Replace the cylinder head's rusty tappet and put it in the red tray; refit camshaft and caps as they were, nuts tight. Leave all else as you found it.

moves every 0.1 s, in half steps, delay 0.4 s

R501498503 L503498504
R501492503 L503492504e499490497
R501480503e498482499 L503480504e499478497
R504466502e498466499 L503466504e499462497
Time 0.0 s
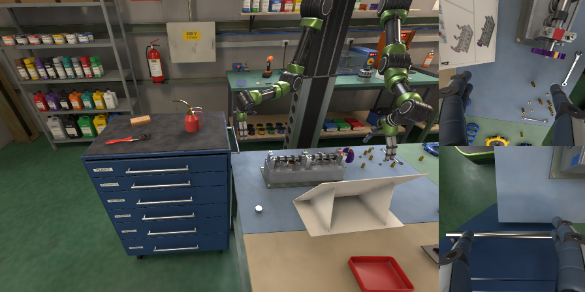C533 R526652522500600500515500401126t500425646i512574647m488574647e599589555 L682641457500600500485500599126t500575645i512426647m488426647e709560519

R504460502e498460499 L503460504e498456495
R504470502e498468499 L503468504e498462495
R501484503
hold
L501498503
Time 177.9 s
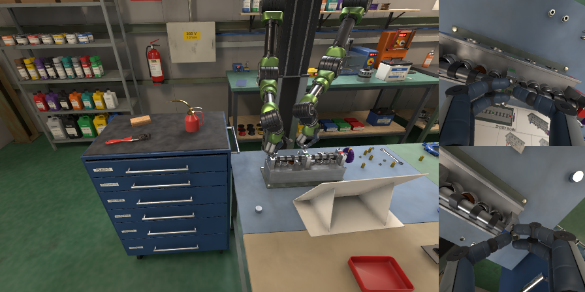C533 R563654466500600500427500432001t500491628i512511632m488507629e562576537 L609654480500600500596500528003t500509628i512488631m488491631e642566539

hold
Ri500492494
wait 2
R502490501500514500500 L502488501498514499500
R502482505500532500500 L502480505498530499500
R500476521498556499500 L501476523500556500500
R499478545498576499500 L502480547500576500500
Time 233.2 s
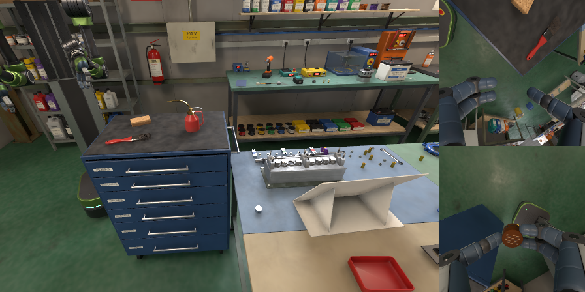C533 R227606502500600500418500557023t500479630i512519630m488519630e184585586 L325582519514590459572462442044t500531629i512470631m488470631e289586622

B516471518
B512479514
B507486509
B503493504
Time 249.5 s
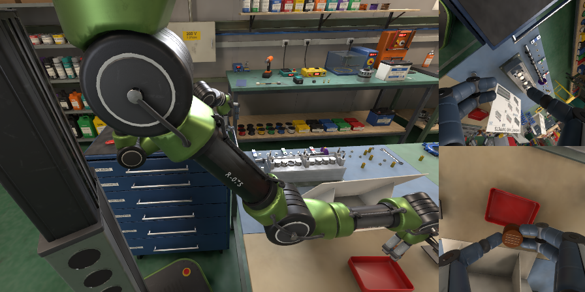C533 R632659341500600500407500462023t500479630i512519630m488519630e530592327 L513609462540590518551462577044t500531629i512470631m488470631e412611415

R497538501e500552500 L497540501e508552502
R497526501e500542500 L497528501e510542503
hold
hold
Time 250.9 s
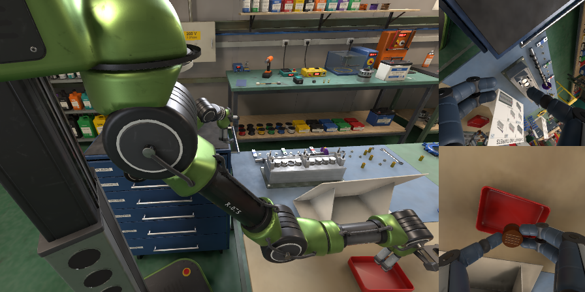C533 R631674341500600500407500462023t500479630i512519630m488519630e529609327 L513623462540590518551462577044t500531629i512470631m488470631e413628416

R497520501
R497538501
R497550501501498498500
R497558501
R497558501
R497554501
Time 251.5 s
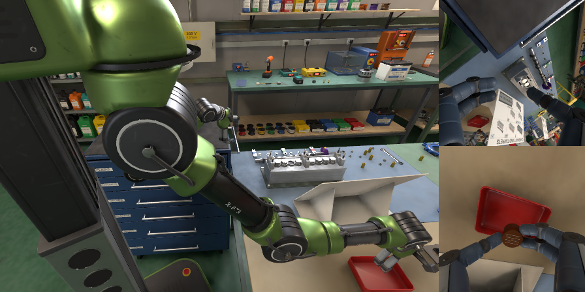C533 R632676341500600500407500462023t500479630i512519630m488519630e530608327 L513623462540590518551462577044t500531629i512470631m488470631e413628416

R497548501
R497538501
R497528501
hold
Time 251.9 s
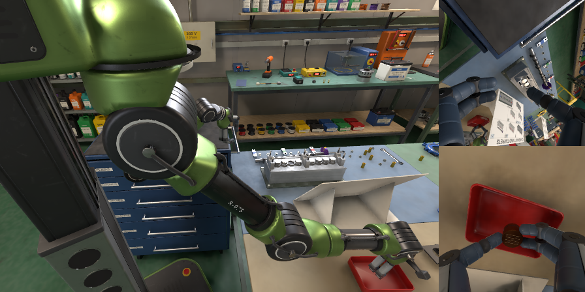C533 R632686341500600500408500461023t500479630i512519630m488519630e532607327 L513623462540590518551462577044t500531629i512470631m488470631e413628416

hold
R497498501
hold
hold
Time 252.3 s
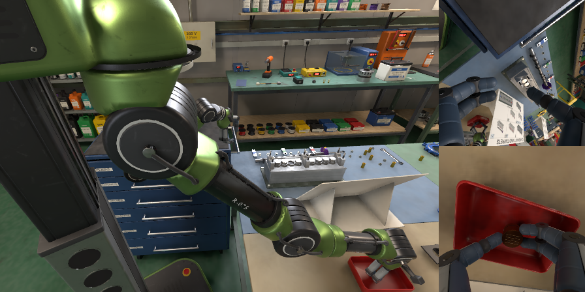C533 R632693342500600500408500461023t500479630i512519630m488519630e535604327 L513623462540590518551462577044t500531629i512470631m488470631e413628416

R498498499
R498502499
R498506499t500505498i500496497m500496499
R497508501
R497510501
R496510500
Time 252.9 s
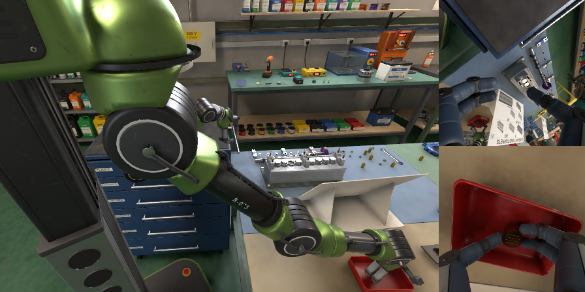C533 R632694342500600500408501461023t500479630i512519630m488519630e536603327 L513623462540590518551462577044t500531629i512470631m488470631e413628416

R497496501
R496494500
hold
hold
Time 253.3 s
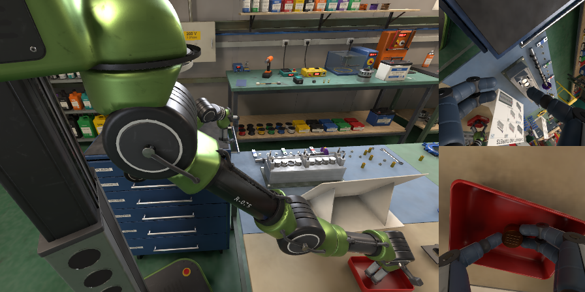C533 R632695342501600500408501461022t500479630i512520629m488519631e537602327 L513623462540590518551462577044t500531629i512470631m488470631e413628416

hold
hold
Rt500503498i500497499
Rt500501500i500499500m500499500
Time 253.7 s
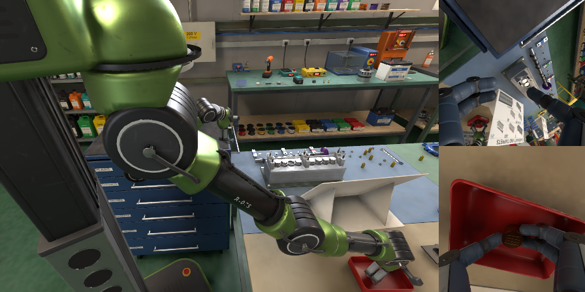C533 R632695342501600500408501461022t500479630i512520629m488519631e537602327 L513623462540590518551462577044t500531629i512470631m488470631e413628416

Rt500499500i500501500m500501500
Rt500498500i500502500m500502500
Rt500497500i500504500m500504500
Rt500496500i500505500m500505500
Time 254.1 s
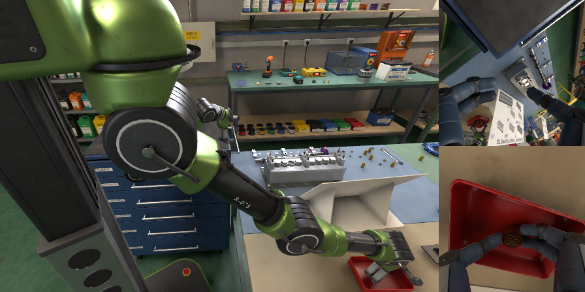C533 R632695342501600500408501461023t500479630i512520629m488519631e537602327 L513623462540590518551462577044t500531629i512470631m488470631e413628416

Rt500494500i500506501m500507500
Rt500496500i500503501
Ri500502501m500503499
hold
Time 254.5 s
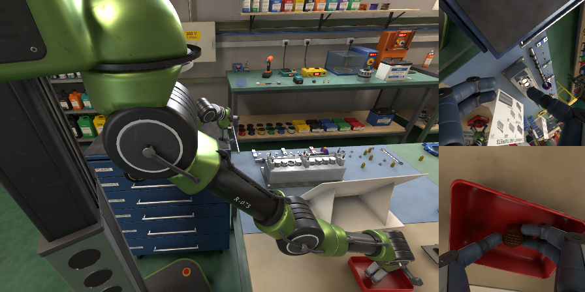C533 R632695342501600500408501461028t500477630i512522629m488521631e537602327 L513623462540590518551462577044t500531629i512470631m488470631e413628416

hold
R497490501
R496482500
R495468502
R495458502t500498499i500503500m500502500
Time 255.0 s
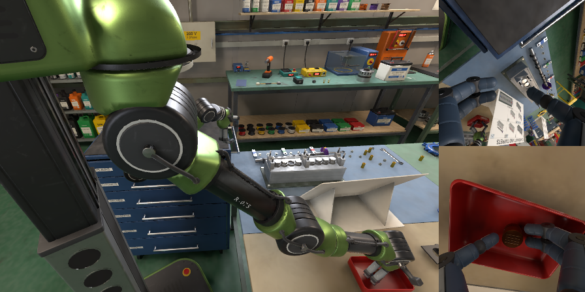C533 R632695342501600500408501461037t500472630i512526630m488527631e537602327 L513623462540590518551462577044t500531629i512470631m488470631e413628416

R496448500
R497440501
R497432501t500499500
R497428501
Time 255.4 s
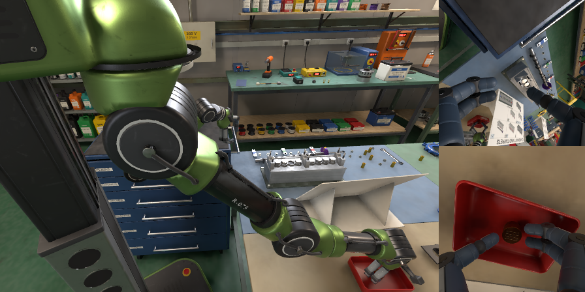C533 R632693342500600500408501461037t500472630i512526630m488527630e535604327 L513623462540590518551462577044t500531629i512470631m488470631e413628416

R497436501
R498450499
R498468499
hold
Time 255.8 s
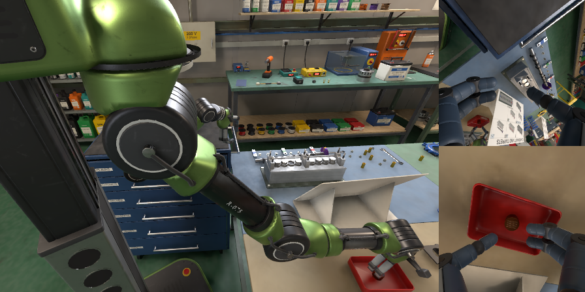C533 R631683342501600500408501461041t500470629i512529630m488529631e531608327 L513623462540590518551462577044t500531629i512470631m488470631e413628416

hold
hold
R480496503500494500500
R457494504500490500500
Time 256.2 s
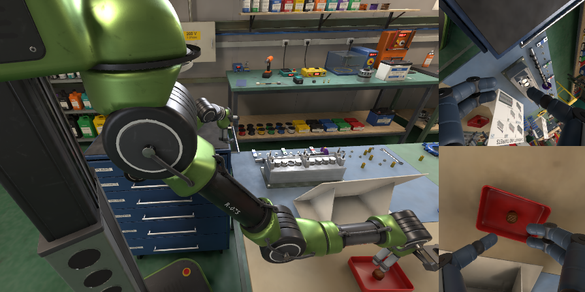C533 R631674342501600500408501461042t500470629i512529630m488529631e529609327 L513623462540590518551462577044t500531629i512470631m488470631e413628416

R421490508500480500500
R394486507500474500500
R377484509500470500500
R371484508499470502500
R370486510499470502500
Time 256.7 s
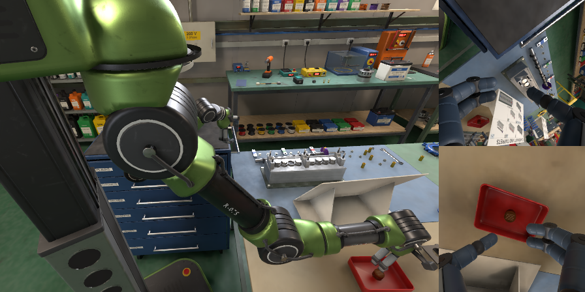C533 R629673342500600500409501459042t500470629i512529630m488529631e526611327 L513623462540590518551462577044t500531629i512470631m488470631e413628416

R370486510499468502500
R373486509501468503500
R373486509501468503500
R372486511501468503500
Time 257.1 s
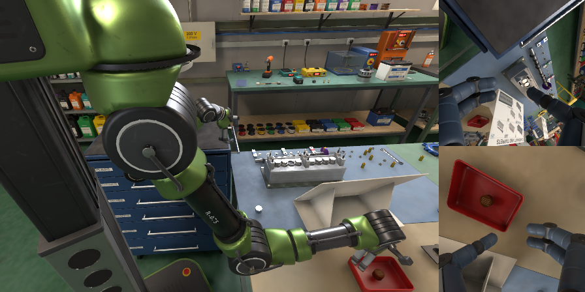C533 R610671343501600500417501445042t500470629i512529630m488529631e509621325 L513623462540590518551462577044t500531629i512470631m488470631e413628416

R372488515499468502500
R375488526499466502500
R379490539499464502500
R388494556502458501500
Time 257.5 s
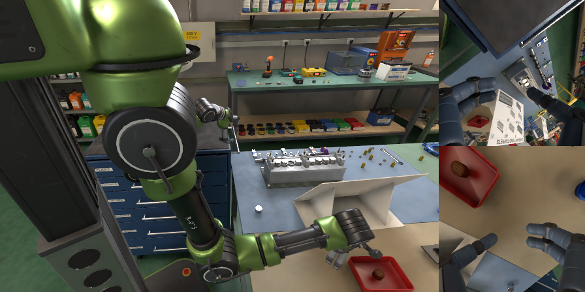C533 R588668345501600500428501430042t500470629i512529630m488529631e490626323 L513623462540590518551462577044t500531629i512470631m488470631e413628416

R396498571502452501500
R412502589501442503500
R427504602501436503500
R447508612501436503500
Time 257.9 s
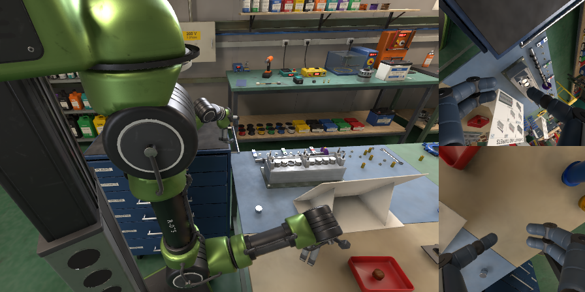C533 R566666349501600499444500417042t500470629i512529630m488529631e473628322 L513623462540590518551462577044t500531629i512470631m488470631e414628416

R459510619502438501500
R470512623502440501500
R476514625502442501500
R479514627502442501500
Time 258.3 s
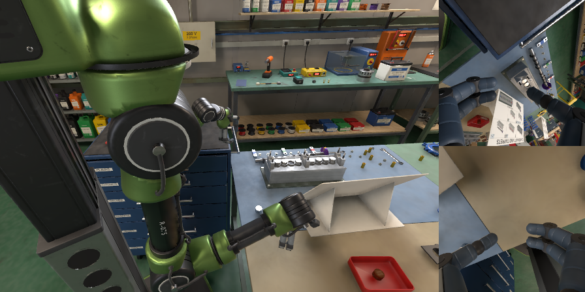C533 R550666363500600499473500404042t500470629i512529630m488529631e466628319 L513623462540590518551462577044t500531629i512470631m488470631e414628416

R479514627502444501500
R480512626502444501500
R482516622502446501500
R485530599502456501500
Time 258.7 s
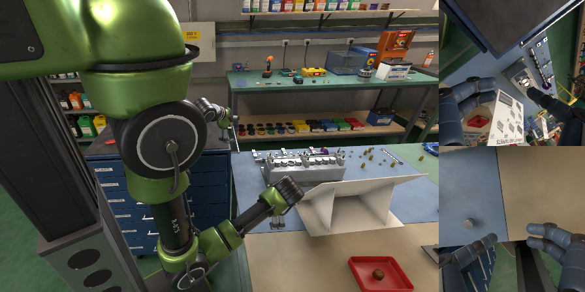C533 R545669384500600499509499400042t500470629i512529630m488529631e474628322 L513623462540590518551462577044t500531629i512470631m488470631e414628416

R487548570502468501500
R492552536
R495542513
R499524502
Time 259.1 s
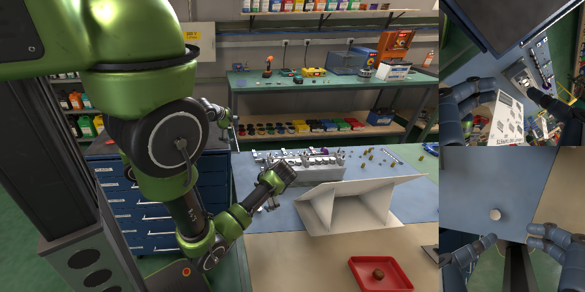C533 R541671406500600499541499409042t500470629i512529630m488529631e485626333 L513623462540590518551462577044t500531629i512470631m488470631e414628416

hold
hold
R501500498500500500500
hold
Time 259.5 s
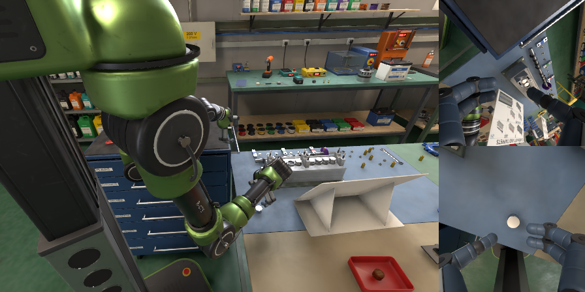C533 R540679415500600499554500416042t500470629i512529630m488529631e489625338 L513623462540590518551462577044t500531629i512470631m488470631e413628416

hold
hold
hold
hold
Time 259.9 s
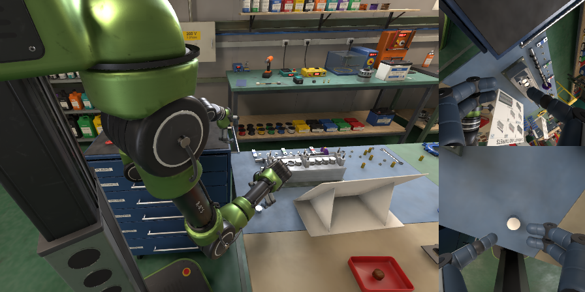C533 R540681415500600500554500416042t500470629i512529630m488529631e489625338 L513623462540590518551462577044t500531629i512470631m488470631e413628416

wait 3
R497508496
R497516496
R494530494
R493538496
R493542496
R495538497
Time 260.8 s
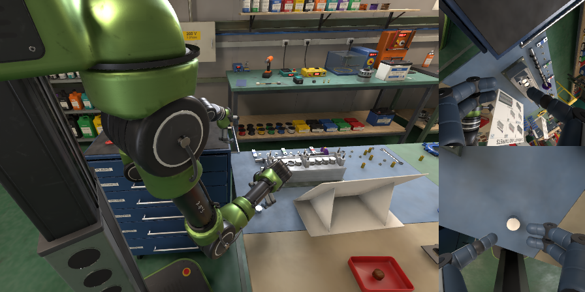C533 R540682415500600500554500416042t500470629i512529630m488529631e489625338 L513623462540590518551462577044t500531629i512470631m488470631e413628416

R496532498
R498526499
R498522499
R498518499
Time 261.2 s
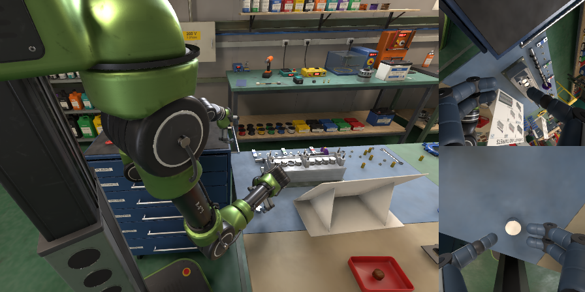C533 R539688414500600500554500416042t500470629i512529630m488529631e489625338 L513623462540590518551462577044t500531629i512470631m488470631e413628416

R499516497
R499510497
R498506499
R498502499
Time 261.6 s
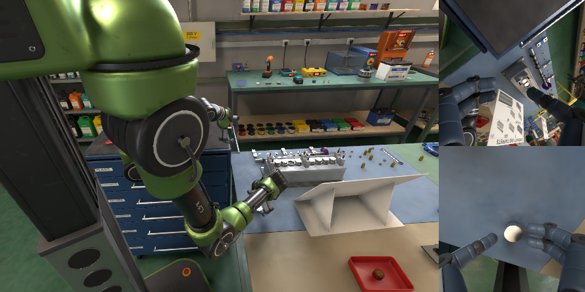C533 R539693414500600500554500416042t500470629i512529630m488529631e489625338 L513623462540590518551462577044t500531629i512470631m488470631e413628416

hold
Rt500504500i500496500m500496500
Rt500505500i500495500m500495500
Rm500495500
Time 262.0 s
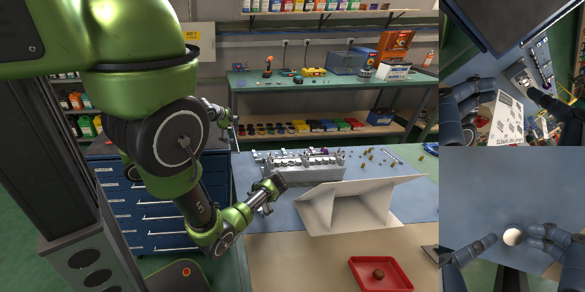C533 R539695414500600500554500416042t500470629i512529630m488529631e489625338 L513623462540590518551462577044t500531629i512470631m488470631e413628416

Rt500505500i500495500m500495500
Rt500505500i500495500m500495500
Rt500505500m500495500
Rt500505500i500495500m500495500
Rt500505500i500495500m500495500
